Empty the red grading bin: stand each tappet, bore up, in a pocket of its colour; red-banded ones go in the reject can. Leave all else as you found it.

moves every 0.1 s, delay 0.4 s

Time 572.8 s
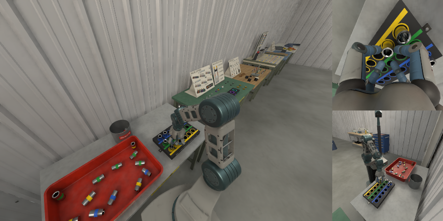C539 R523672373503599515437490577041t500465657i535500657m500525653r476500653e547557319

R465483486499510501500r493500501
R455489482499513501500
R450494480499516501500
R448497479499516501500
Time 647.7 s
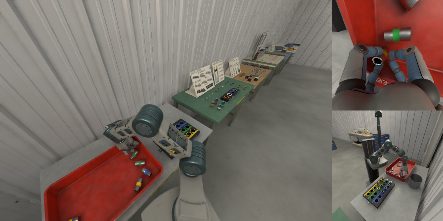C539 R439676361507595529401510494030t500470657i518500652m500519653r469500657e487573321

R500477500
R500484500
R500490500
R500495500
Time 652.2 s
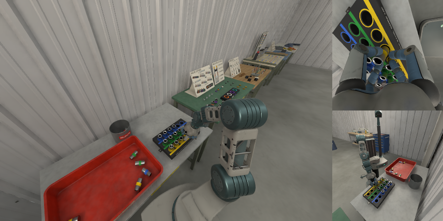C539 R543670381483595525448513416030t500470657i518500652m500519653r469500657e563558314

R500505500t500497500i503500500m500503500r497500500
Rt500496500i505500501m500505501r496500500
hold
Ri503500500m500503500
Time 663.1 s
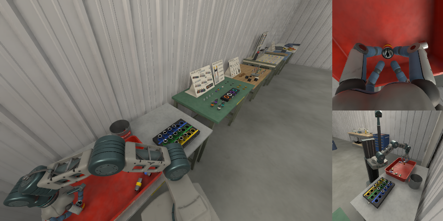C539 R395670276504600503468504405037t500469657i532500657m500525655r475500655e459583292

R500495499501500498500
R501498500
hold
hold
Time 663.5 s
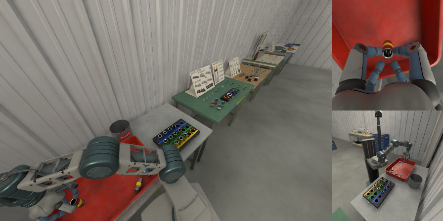C539 R395659277512599506468510406037t500469657i532500657m500525655r475500655e456581289

hold
R506495505t500506498i490500497m500496499r504500499
R514490511500502500500t500507498i488500496m500495498r505500498
R526482521500504501500t500508498i487500496m500494498r506500498
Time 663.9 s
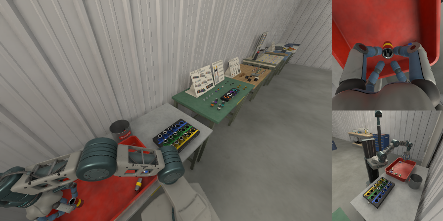C539 R395658276514599507468511406037t500469657i532500657m500525655r475500655e455581288

R534477528500506501500t500508497
R540475532501507501500e543478521
R542476533501507501500
R543478534500507501500
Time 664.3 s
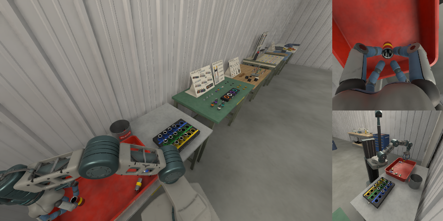C539 R398657278514599507467511406034t500469657i531500657m500522654r477500654e458579290

R544480535500507501500
R545483536500507500500
R545484535500507500500
R545486536500507501500
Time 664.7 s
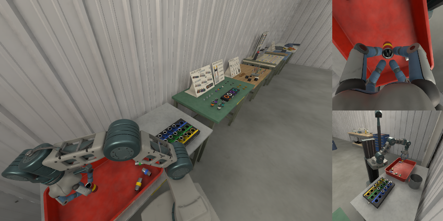C539 R413647291512599507459511410030t500470656i531500657m500519653r481500653e475569299

R545488536500507501500
R546490536500507500500
R545491536500507500500
R546492537501507500500
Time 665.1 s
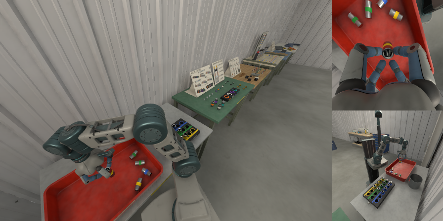C539 R431639305510599505450510414030t500470656i531500657m500519653r481500653e495561307

R546494537501507500500
R546496537500507500500
R546497537500506501500
R546499536500506501500
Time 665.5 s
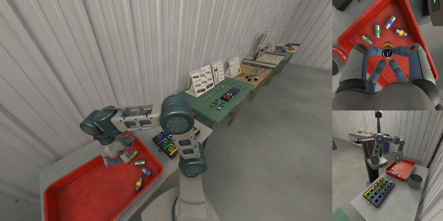C539 R450635321509600504441508420030t500470656i531500657m500519653r481500653e514556311

R546500536500507501500
R545502536500508500500
R545503537500507500500
R546505537500507501500
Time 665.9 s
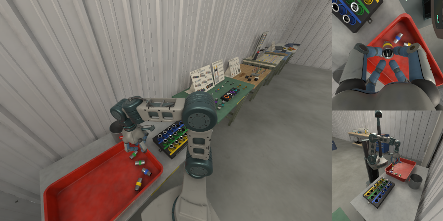C539 R469634336507600503434507426030t500470656i531500657m500519653r481500653e531554312

R546507536501507501500t500507498i486500495
R546508535501507501500
R545509536500507500500
R544511536500507501500e509503512
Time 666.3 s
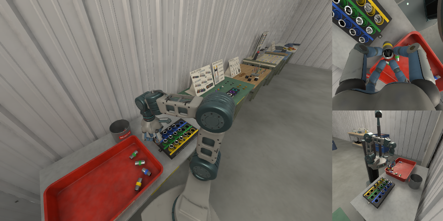C539 R487635351506600502426506433030t500470656i531500657m500519653r481500653e541553311

R544513536500507501500e510505515
R545515535501507501500
R543516535501507501500
R541519534501507501500
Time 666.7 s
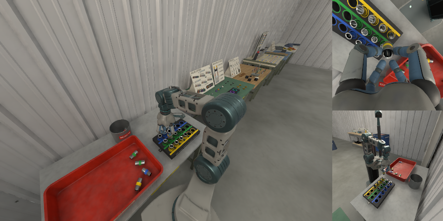C539 R507638367504600501420504440030t500470657i531500657m500519653r481500653e546553311

R542522533500507500500
R539524532500507500500
R535526530500506500500
R526526522501505501500
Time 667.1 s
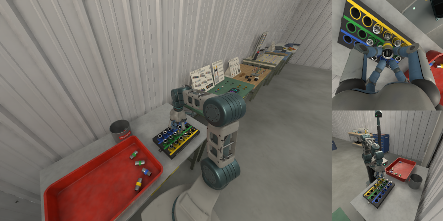C539 R525645382503600500414502448030t500470657i531500657m500519653r481500653e550556319

R516526513
R505520505
R500514501
R499506500
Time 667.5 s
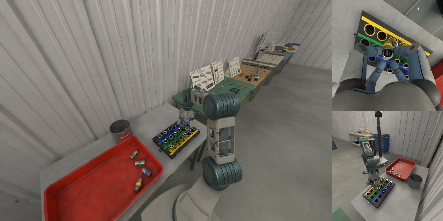C539 R541655395502600499410501457030t500470657i531500657m500519653r481500653e553561330

hold
hold
hold
hold
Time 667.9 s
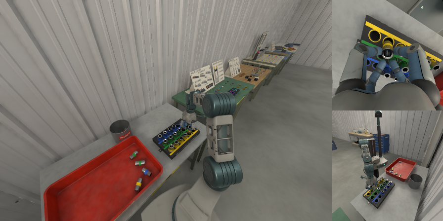C539 R545664398501600500409501459030t500470657i531500657m500519653r481500653e554565335

R501503499
R502505498
R502506498
R501505498
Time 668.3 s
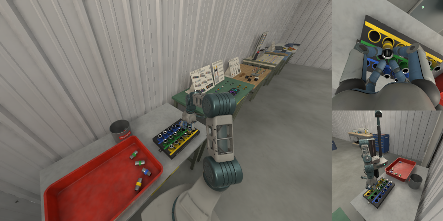C539 R545664398501600500409501459030t500470657i531500657m500519653r481500653e554565335

R500507499
R500508499
R500510499
R500512500500500501500t500506498i490500496
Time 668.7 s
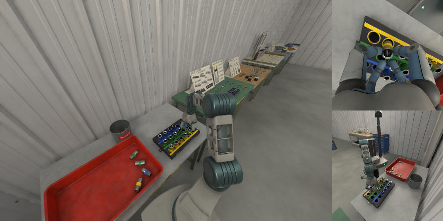C539 R546666398501600500409501459030t500470657i531500657m500519653r481500653e554565336

R500512500t500502499i497500499
R500509500t500499500i501500500m500501500r499500500
R500504500t500497500i503500500m500503500r497500500
Rt500495500i504500500m500506501r494500501
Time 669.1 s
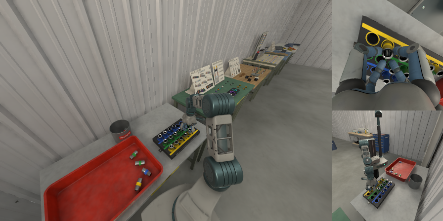C539 R546670397501600500409501459030t500470657i531500657m500519653r481500653e554566337

R500501500
Rm500503500r497500500
Rt500499500m500508502r493500502
R500496500m500509503r491500503
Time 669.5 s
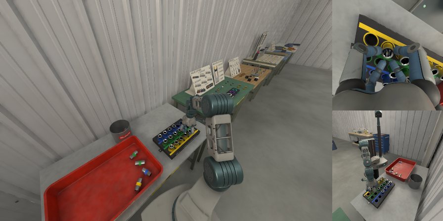C539 R546674398500600500409500459033t500467657i533500657m500520653r480500653e554568339

R500489500m500509503r491500503
R497478498500502500500m500506502r493500502
R493468496500504500500m500504501e500490485
R484465492500508500500t500497500i504500500m500506501r494500501e498489481
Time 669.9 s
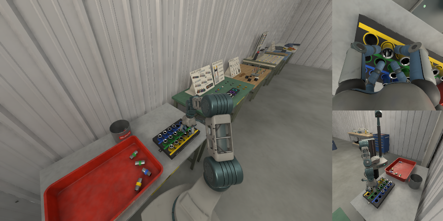C539 R546674398500600500409500459043t500464657i536500657m500526654r474500654e554568339

R475469487500512500500
R466475483500516500500i503500500
R461480481499518500500
R459484479499520500500
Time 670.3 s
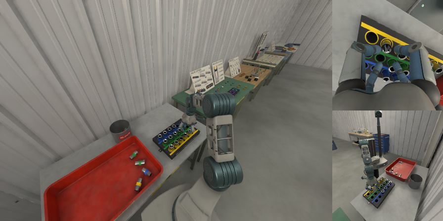C539 R545666397500600500408500462052t500463657i536500657m500534657r465500657e555565335

R458488478499520500500
R457491478499520500500
R457493478499519500500
R457495478500519500500
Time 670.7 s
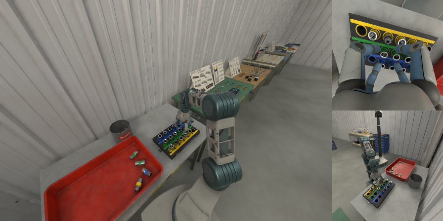C539 R532655390500600501402500482059t500461657i540500657m500539657r461500657e551560327

R456496478500520500500
R456498478500520501500
R456501478500520501500
R457503477499520500500
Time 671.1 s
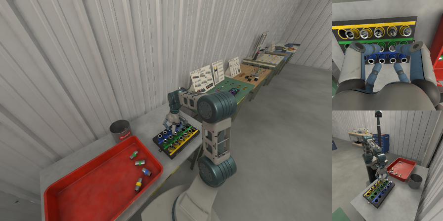C539 R514650381501600500401501511060t500460657i540500657m500539657r461500657e545557322

R457505477499519500500
R457507478500519501500
R458508478500520501500
R458510478500520500500e476506504
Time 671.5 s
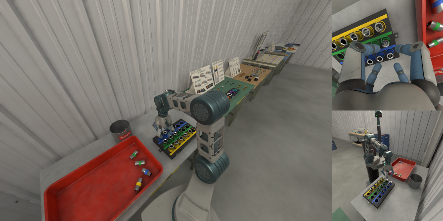C539 R496650372501600501408500539060t500460657i540500657m500539657r461500657e538556320

R457512478500520500500
R459514479500520501500
R459515479500519501500
R460518479500519501500
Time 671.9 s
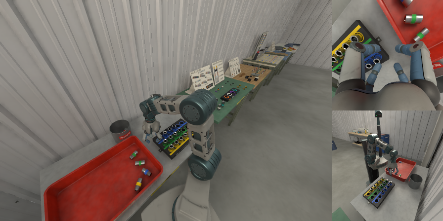C539 R479652362501600500423500563060t500460657i540500657m500539657r461500657e529556321

R461520480500520500500
R463522481500519501500
R467523483500517501500
R475520487500513501500
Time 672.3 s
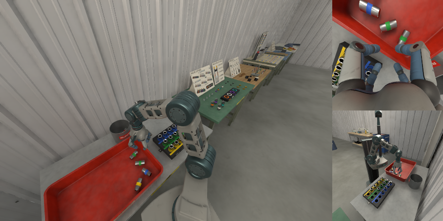C539 R461658353501600500444500583060t500460657i540500657m500539657r461500657e517559322

R484514492500509501500
R492509496500505500500
hold
hold
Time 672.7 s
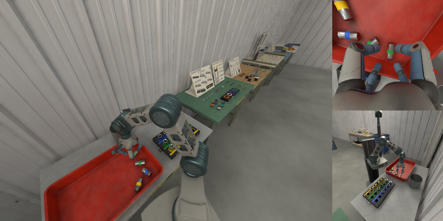C539 R446667345501600500468500595060t500460657i540500657m500539657r461500657e502563323

hold
hold
R500504500500500501500
R500510500
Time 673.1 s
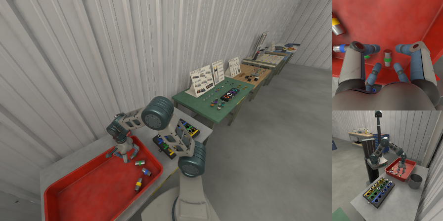C539 R441671342501600500476501597060t500460657i540500657m500539657r461500657e497565323

R501518500
R501523500
R501523500500500501500
R500519500t500505500i494500500m500494500r506500500
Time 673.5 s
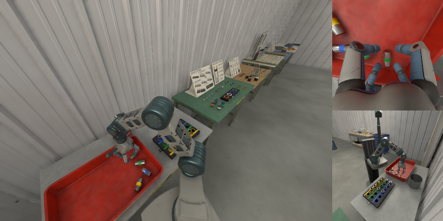C539 R441672342500600500476500597060t500460657i540500657m500539657r461500657e497565323

R500513500t500511500i488500500m500488500r512500500
R500508499t500511500i488500500m500488500r512500500
R500504500t500508500
Rt500499499i499500498m500497498r503500498
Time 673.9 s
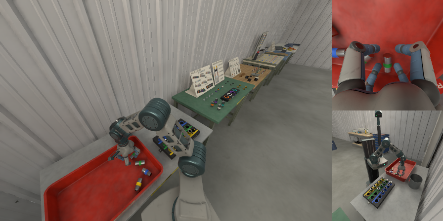C539 R442680342500600500476500597060t500460657i540500657m500539657r461500657e494568325

R500501500t500500498i496500497m500493496r508500496
Rt500502498i494500496m500490495r511500495
R497500498
R493500496r510500496e499503498
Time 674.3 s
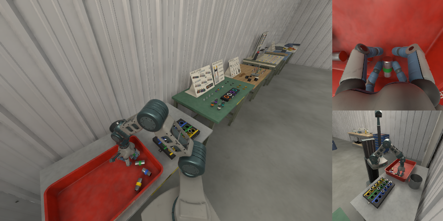C539 R441684342499600500476500597040t500472657i528500658m500531658r468500658e492570325

R488499494
R486499493
R486499493t500497500i504500501m500495497r505500497
R491499495t500491501i512500503m500503499r497500499
